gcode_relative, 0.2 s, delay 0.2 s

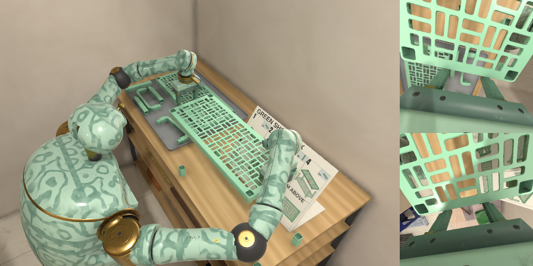R 591 -297 1019, 0 -2 -100, 100 0 0, 70. L 591 255 1022, 1 2 -100, -100 -1 -1, 70. Base. Camera 71 -674 1825, 39 62 -68, 84 -54 -1

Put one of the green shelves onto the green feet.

T2 G91 G1 X0.0 Y0.0 Z0.0 A0.0 B0.0 C0.0 S70.2
M100 (base) 0.0 -15.0 0.1
